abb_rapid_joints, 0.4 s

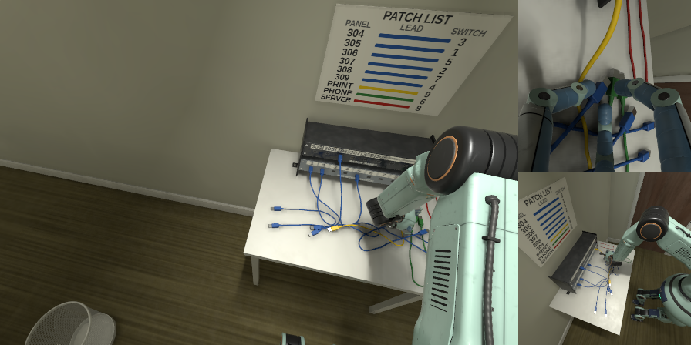R joints 7 52 107 62 -42 46, 526 -221 23, 40 -66 -64, -58 -72 38, 25, tips 0 -20 147, 18 11 146, -18 11 147. Torso joints 266. Base. Camera 47 226 758, 61 13 -78, 21 -98 0
MoveAbsJ [6.7,52.0,106.8,62.2,-42.5,45.8], vmax, fine, tool0;
g_MoveTo 25.4;
Set_thumb [0.0,-20.3,146.9];
Set_index [18.1,10.6,146.5];
Set_middle [-18.0,10.6,146.7];
Set_torso [265.7];
Set_base [0.0,0.0,0.0];

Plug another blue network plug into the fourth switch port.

MoveAbsJ [8.0,51.1,107.0,60.5,-38.5,45.0], vmax, fine, tool0;
g_MoveTo 26.1;
Set_thumb [0.0,-21.3,146.5];
Set_index [18.2,10.7,146.4];
Set_middle [-17.9,10.7,146.8];
